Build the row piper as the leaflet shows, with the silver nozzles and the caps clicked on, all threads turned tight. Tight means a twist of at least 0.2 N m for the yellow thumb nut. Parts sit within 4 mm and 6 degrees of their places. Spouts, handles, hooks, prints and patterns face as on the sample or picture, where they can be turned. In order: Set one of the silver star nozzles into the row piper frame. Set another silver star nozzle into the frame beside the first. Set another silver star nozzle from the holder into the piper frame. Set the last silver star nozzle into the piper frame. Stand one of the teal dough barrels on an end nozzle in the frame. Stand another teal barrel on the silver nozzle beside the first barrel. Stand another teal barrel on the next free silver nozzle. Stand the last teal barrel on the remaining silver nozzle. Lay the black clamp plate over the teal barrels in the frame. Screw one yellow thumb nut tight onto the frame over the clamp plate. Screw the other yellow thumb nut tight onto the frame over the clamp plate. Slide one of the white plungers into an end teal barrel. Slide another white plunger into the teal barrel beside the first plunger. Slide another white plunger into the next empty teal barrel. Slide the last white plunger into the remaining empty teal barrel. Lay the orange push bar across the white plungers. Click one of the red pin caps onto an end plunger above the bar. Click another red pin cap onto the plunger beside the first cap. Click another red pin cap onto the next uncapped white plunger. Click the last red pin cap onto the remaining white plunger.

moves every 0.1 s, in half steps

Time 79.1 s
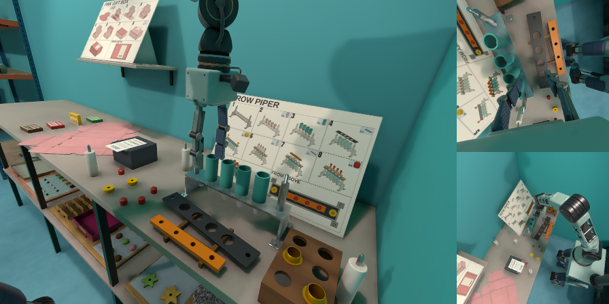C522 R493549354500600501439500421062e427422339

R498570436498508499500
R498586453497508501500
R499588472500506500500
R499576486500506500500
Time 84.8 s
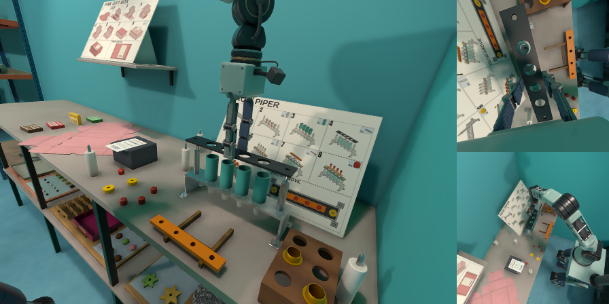C522 R509544363499600500444499417047e435429343

R509508514
R504506505
R502504501
R500502500
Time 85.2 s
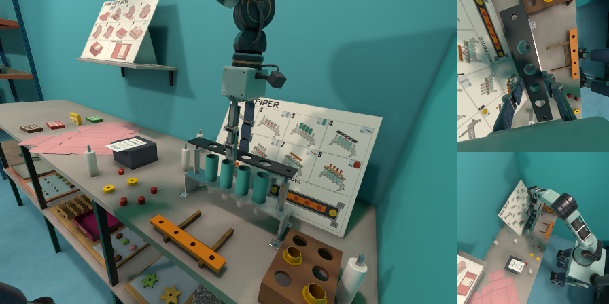C522 R510545364500600500444500417047e437430344

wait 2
R500502500
R500506500
R501510498
R501512498
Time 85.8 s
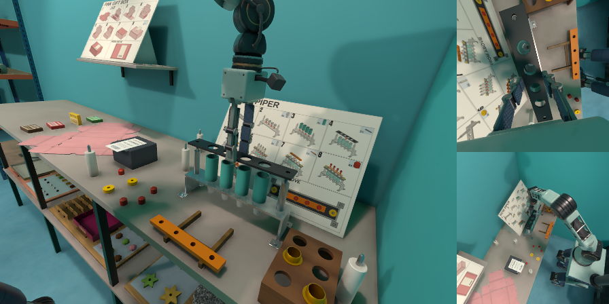C522 R510547364500600500444500417047e437431345

R500510500
R500510500
R498510499
R500512500
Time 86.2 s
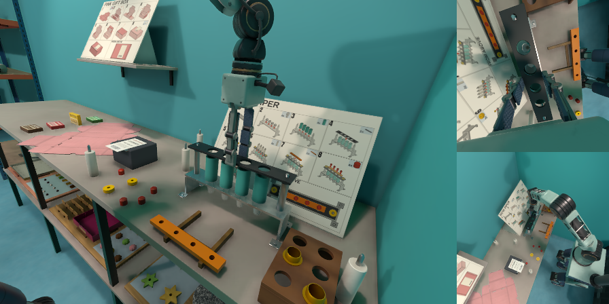C522 R510549364500600500444500417047e438432345

R500512500
R500510500
R500510500
R500510500
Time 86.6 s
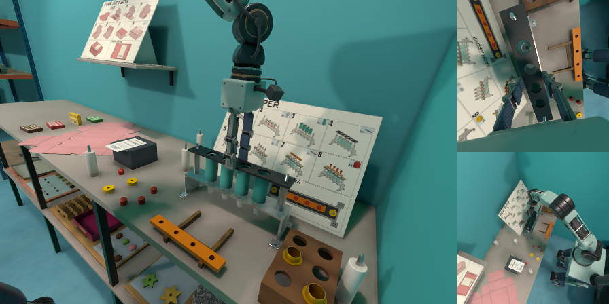C522 R510552364500600500444500417047e439433346

R499508502
R500500500
hold
hold
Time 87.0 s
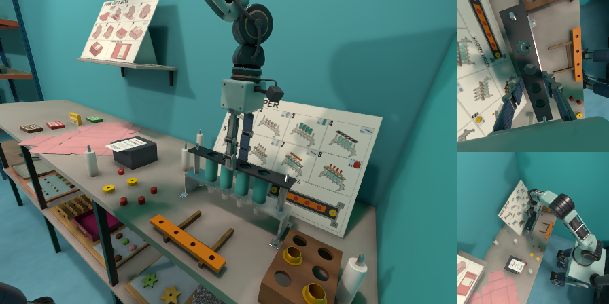C522 R510552364500600500444500417047e439433346

hold
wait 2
R500500500500500500512
R499500502
hold
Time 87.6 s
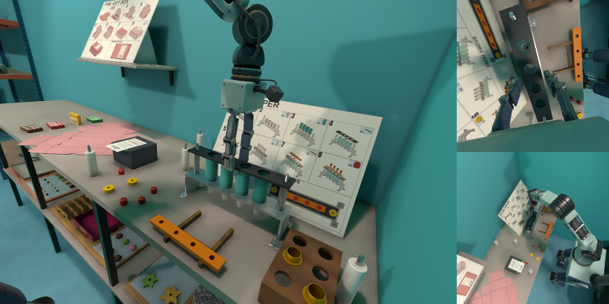C522 R510552364500600500444500417059e439433346

hold
hold
R500484500
R497466501
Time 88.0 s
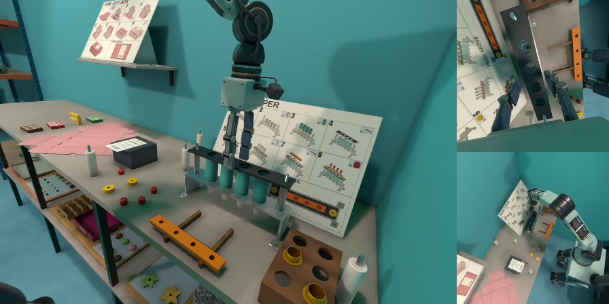C522 R510549364500600500444500417059e438432346

R482448504
R461438509
R434450517
R412472525500500500486
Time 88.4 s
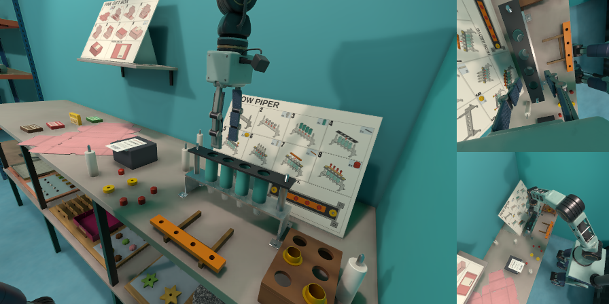C522 R499538367500600500444500417059e429425342

R398494529
R396510528
R396520528
R401524528
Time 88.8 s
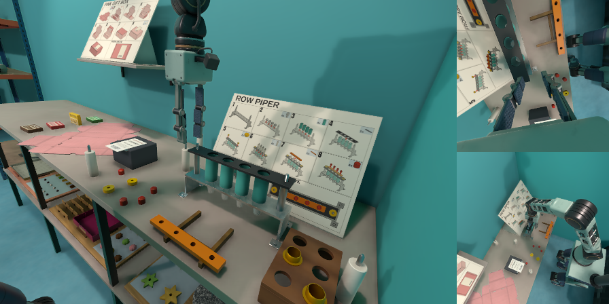C522 R477541373501600500444501417045e416418338

R401526528499500502500
R399526527
R402530526
R404536526
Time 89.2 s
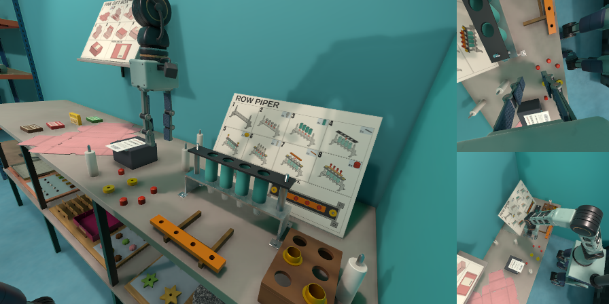C522 R455547379501600500444500417045e407416337

R406548527
R414558524
R427572522
R443582517
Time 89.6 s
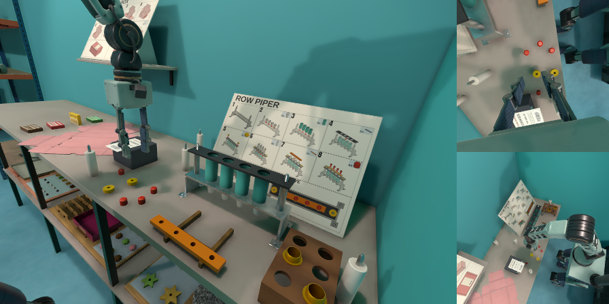C522 R439559384501600500444500417045e402419344

R460580510
R477572506
R492552502
R497532501
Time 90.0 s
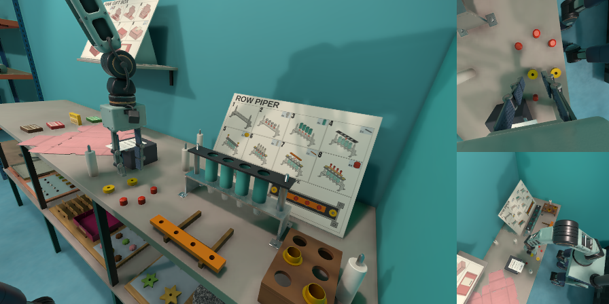C522 R433574385500600499444500417045e404427354

R500516500
R500508500
R502504501
hold
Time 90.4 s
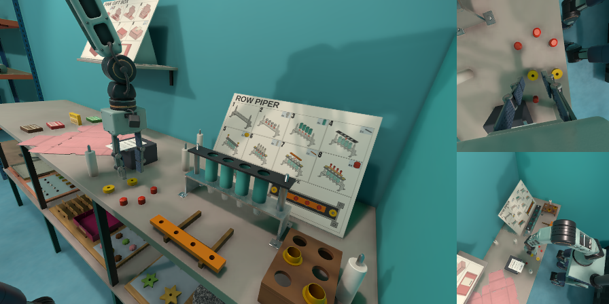C522 R433577385500600500444500417045e405428356

hold
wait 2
R500514500
R500528500
R500532500
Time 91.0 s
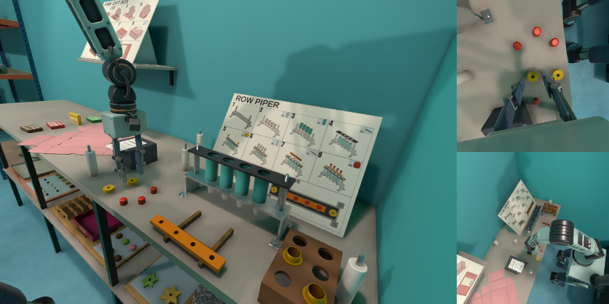C522 R433580385500600500444500417045e407430358

R500528500
R498522499
R500514500
R500506500
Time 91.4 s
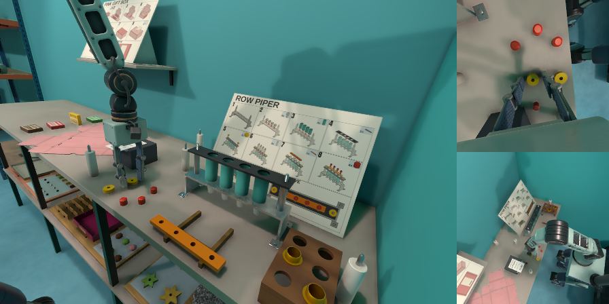C522 R433585385500600500444500417045e409433361

R500504500
hold
R500500500
R500498500500500500473
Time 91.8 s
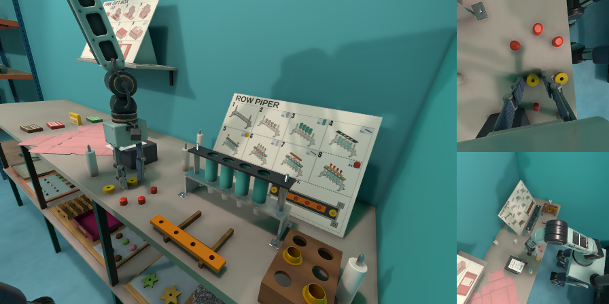C522 R433585385500600500444500417045e409433361

hold
hold
hold
hold
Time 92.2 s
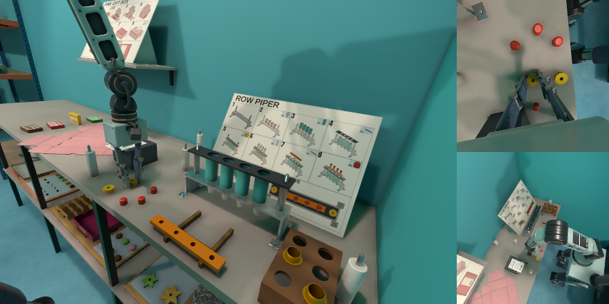C522 R433585385500600500444500417028e409433361

hold
R500498500
R500482500
R501462498
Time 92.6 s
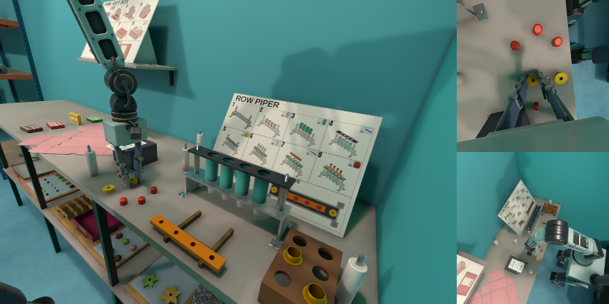C522 R433583385500600500444500417028e408432360

R506438497
R515420494
R526408489
R540410485
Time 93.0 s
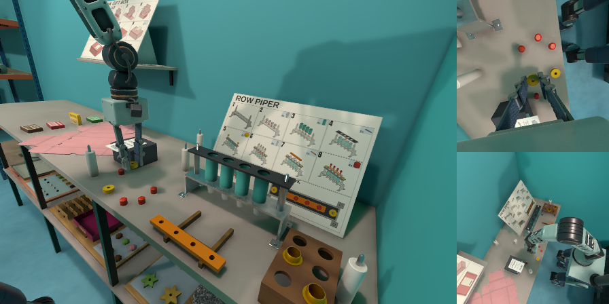C522 R435570384500600500444500417028e403423349

R557420479
R572432473
R585446469
R591462467
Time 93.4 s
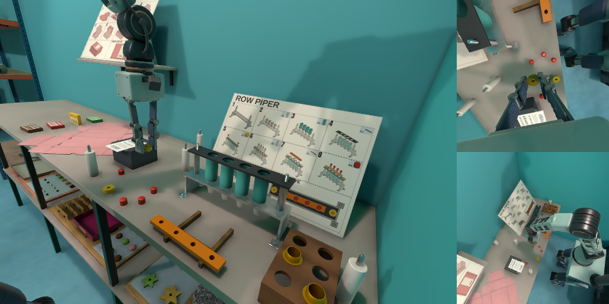C522 R451552378500600500444500417028e406417338

R593476466
R597484464
R598488462
R597488464
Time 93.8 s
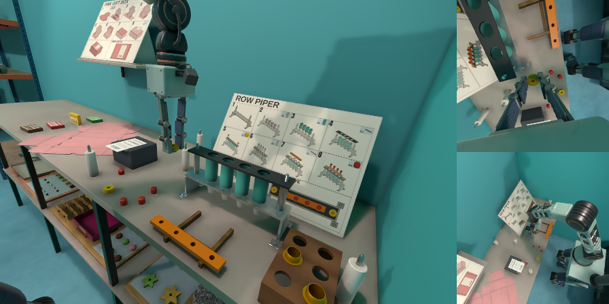C522 R471547370500600500444500417028e415418338

R596488465
R597490464
R597490464
R597490464
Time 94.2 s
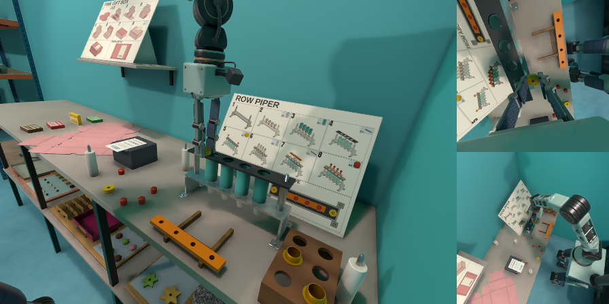C522 R493545363499600500444500417028e426422339

R597490464
R597488464
R594488464
R594490464e557536504
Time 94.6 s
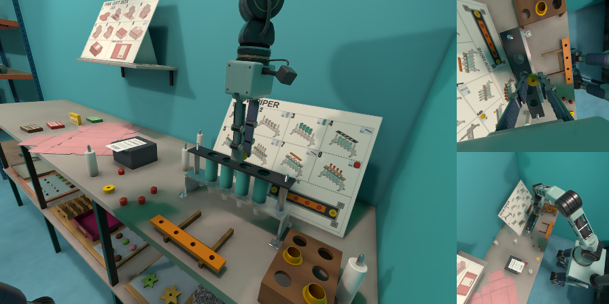C522 R514543355499600500444500417028e439429339

R594490464
R586490467
R569496474
R551504482
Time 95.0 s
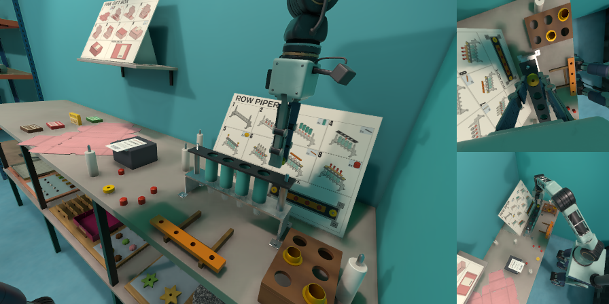C522 R532541347499600500444500417028e452437338

R530508491
R514510496
R504508497
hold
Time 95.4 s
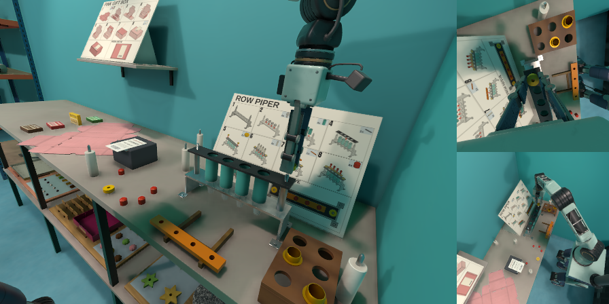C522 R537543346500600500444500417028e455440338

R500502500
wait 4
R500502500
R502508501
R502512501
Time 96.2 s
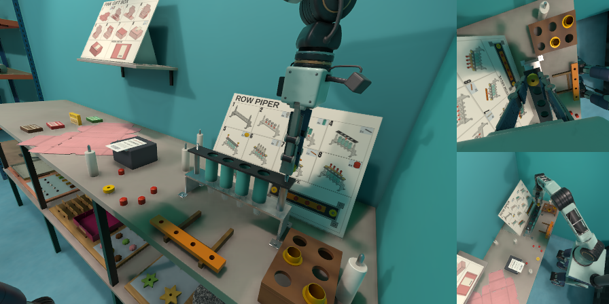C522 R537544346500600500444500417028e456440338

R502510501
R500508500
R500510500
R500510500
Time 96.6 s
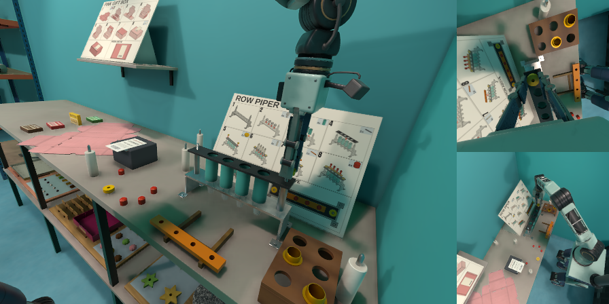C522 R537546346500600500444500417028e456441338

R500510500
R500508500
R500510500
R500510500
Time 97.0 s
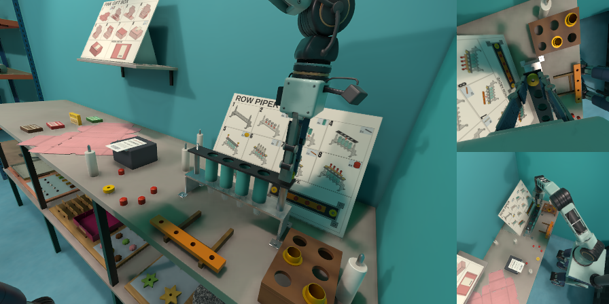C522 R537548346500600500444500417028e457442339

R500500500
hold
hold
hold
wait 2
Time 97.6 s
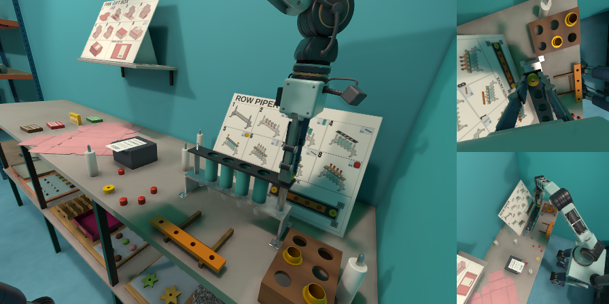C522 R537548346500600500444500417028e457442339

R500500500500504500500
R500500500500530500500
R500500500500562500500
R500500500500586500500
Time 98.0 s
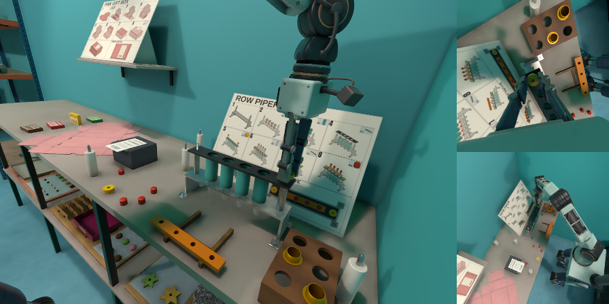C522 R537548346500600500426500432028e456443340

R500500500500600500500
R500500500500606500500
R502500501500606500500
R502500501500606500500
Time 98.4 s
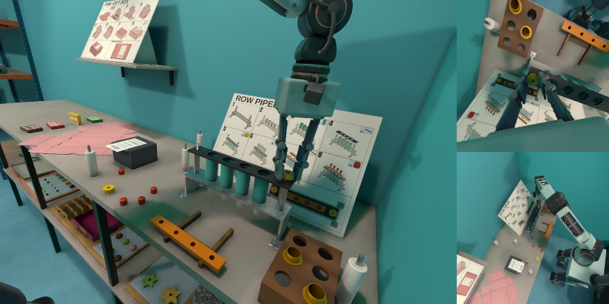C522 R537548346500600500400500504028e455446346

R502500501500606500500
R502500501502606501500
R502500501502604501500
R502500501500592500500e496522525
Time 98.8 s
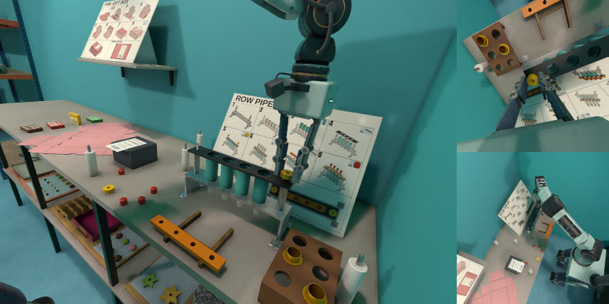C522 R536548346500600500433500574028e453449351

R504500500500578500500
R504500500500546500500
hold
hold
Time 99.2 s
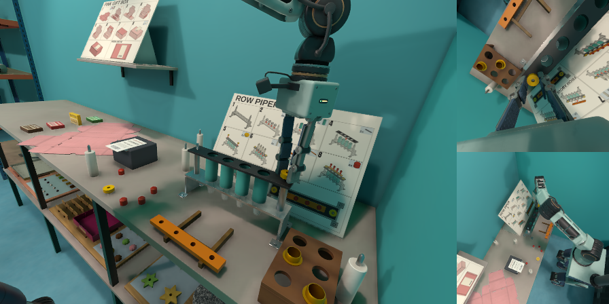C522 R536548346500600499464500593028e453452354

hold
R500500500500500500500
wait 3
R503500499501466498511
R504500500501432498500
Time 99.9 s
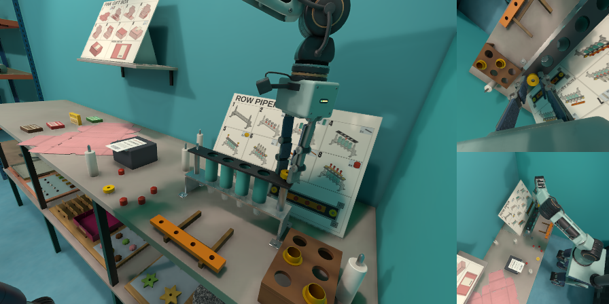C522 R537548346500600500456501590030e453451353

R503502499500410500500
R500500500500398500500
R500500500500392500500
R500498500500390500500
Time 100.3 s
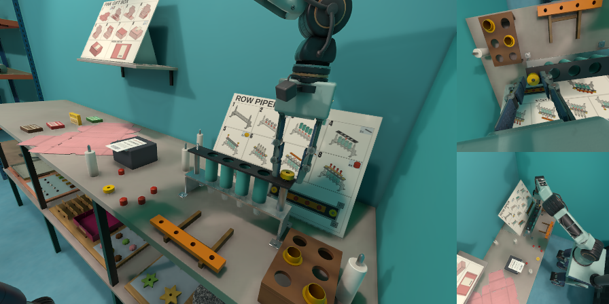C522 R537548346500600500407500536039e454447348

R500500500500392500500
R498500499500392500500
R498500499498392499500
R500500500498392499500e506490481
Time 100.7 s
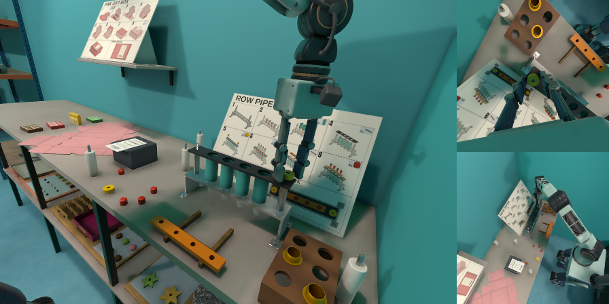C522 R537548346500600500410500456039e456443342

R500500500500392500500
R500500500500390500500
R501500498500392500500
R500500500499392502500
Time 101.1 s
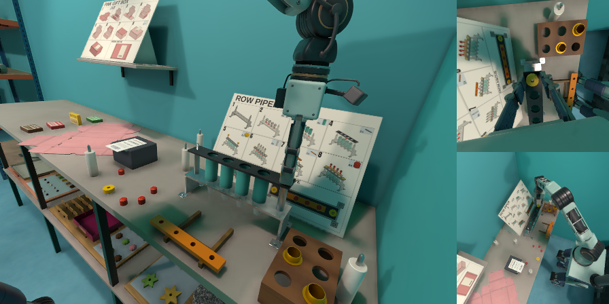C522 R537549346500600500472500404039e457441336

R500498500500392500500
R500500500500390500500
R500500500500392500500
R500500500500392500500
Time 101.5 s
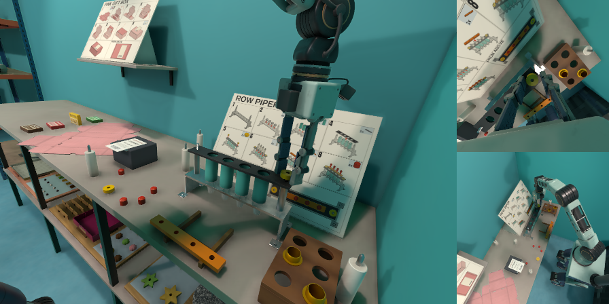C522 R537548346500600500551500414039e459439330

R500500500498392499500
R500500500498394499500
R500500500500392500500
R499500497500392500500
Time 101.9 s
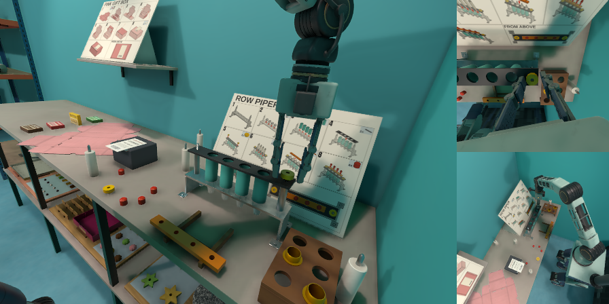C522 R537548346500600500598500479039e461438324

R501500498500390500500
R500500500499392502500
R500502500499394502500
R500502500500392500500
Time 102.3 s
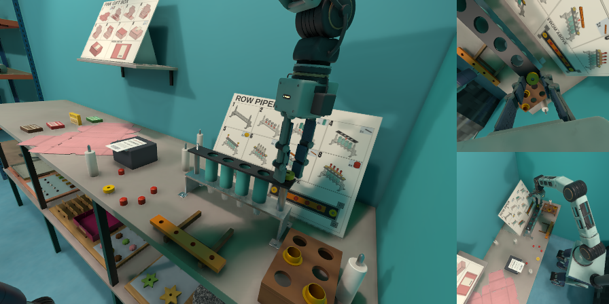C522 R537548346500600500582500557039e464439317

R498500499500390500500
R498500499500392500500e506500481
R500502500500406500500
R502502501500428500479
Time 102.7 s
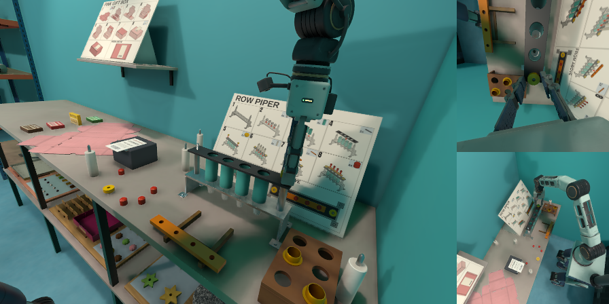C522 R537548346500600500517500598039e465439313

R500500500500488500500
R500498500500548500500
R500498496500586500500
R500498496500604500500
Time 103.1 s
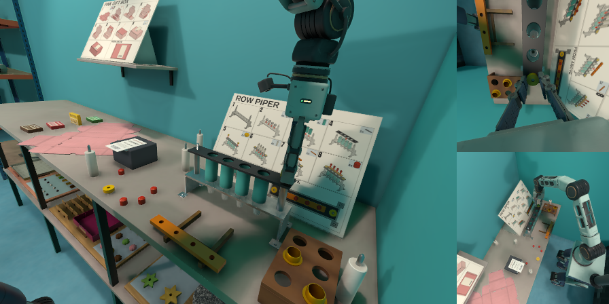C522 R537549347500600500538500593028e465439314

R499498497498610499500
R499498497498610499500
R501498498500610500500
R501498498500610500500
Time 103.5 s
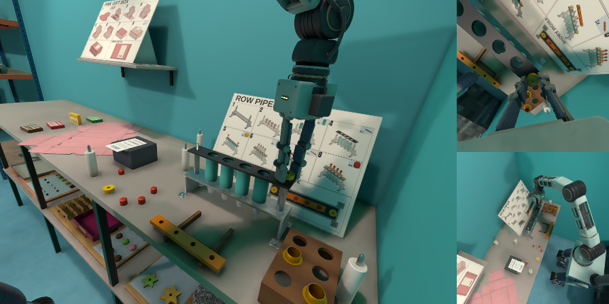C522 R537549346500600500594500535027e463438320

R501498498500610500500
R501498498500608500500
R501498498500608500500
R501498498500608500500
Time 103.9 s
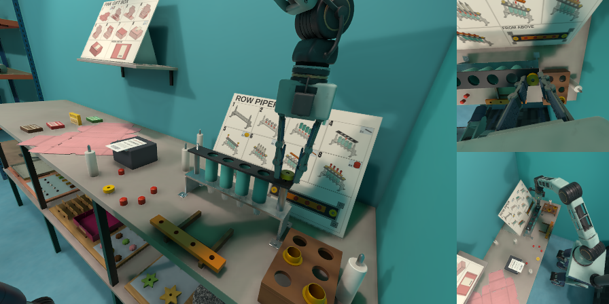C522 R537549346500600500589500454027e461439326

R501498498500608500500
R501498498500610500500
R501498498500610500500
R501498498500610500500
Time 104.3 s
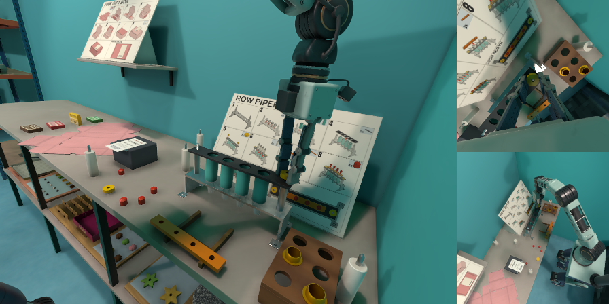C522 R537549346500600500536500407027e459440332

R501498498500608500500
R501498498500608500500
R502498496500608500500e489512533
R502498496501610498500
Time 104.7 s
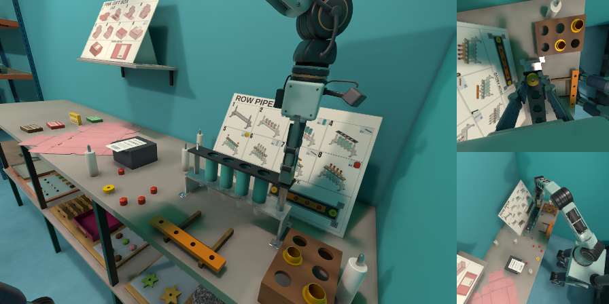C522 R537549346499600500447500415027e457442339

R501498498501608498500
R501498498500608500500
R501498498500608500500
R501498498501608498500
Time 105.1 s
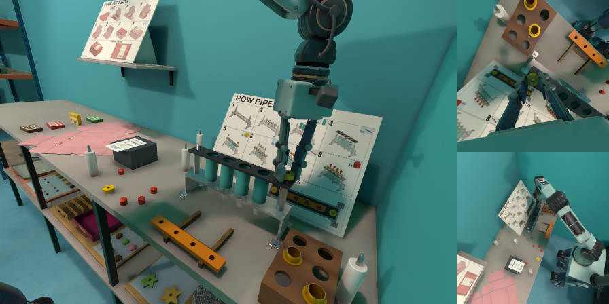C522 R537549346499600500402499481027e456445344

R501496498500608500500
R501496498500608500500
R501496498500608500500
R501496498500606500500
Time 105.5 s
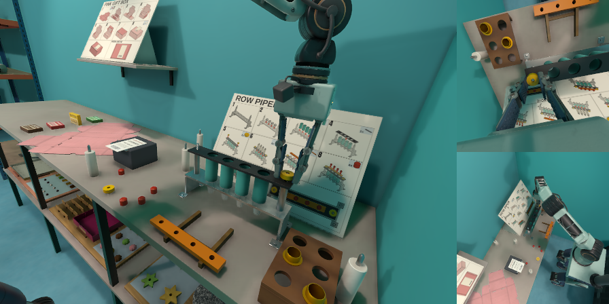C522 R537549346500600500419500559027e454449350

R501496498500596500500e491520525
R501496498500578500500
R501496498500544500500
R500496500500516500500
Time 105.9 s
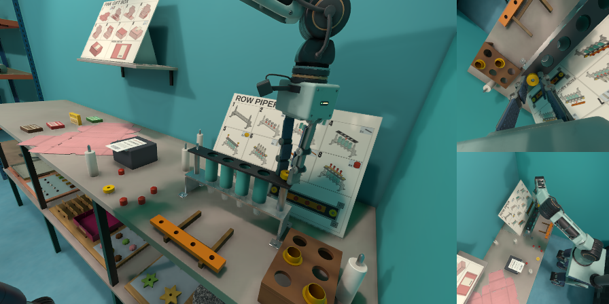C522 R537549346500600500463500593027e453452354

hold
hold
hold
R501496498500468500511
R501496498500434500500
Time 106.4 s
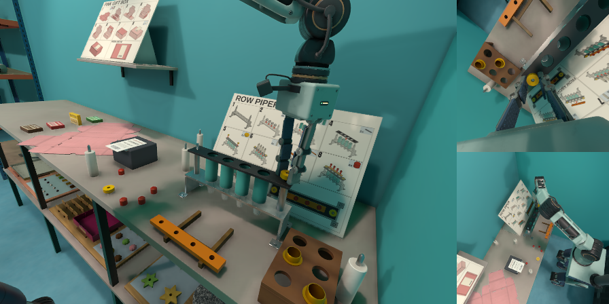C522 R537549346500600500455500589028e453452353

R501498498500410500500
R497502501500396500500
R497502501500392500500
R497500501500392500500
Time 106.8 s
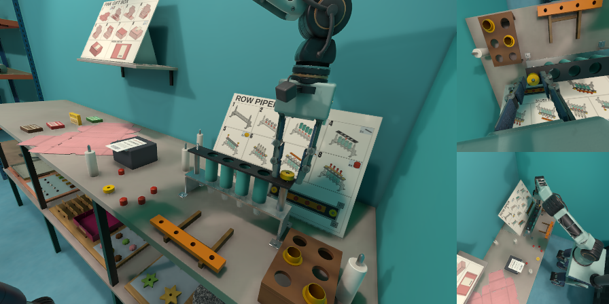C522 R537549346500600500407500536038e454447348

R500500500500392500500
R500500500500392500500
R500500500498390499500e504488480
R500500500498390499500
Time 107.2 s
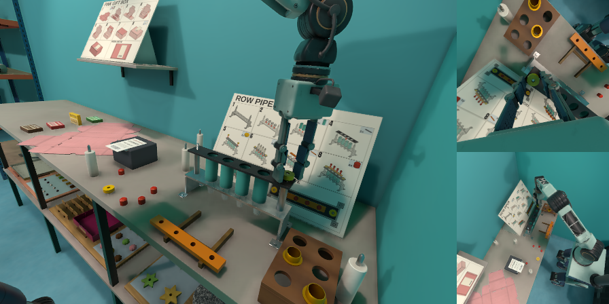C522 R537549346500600500410500456038e456444343

R500500500500390500500
R501498498500392500500
R501498498500392500500
R500500500500390500500
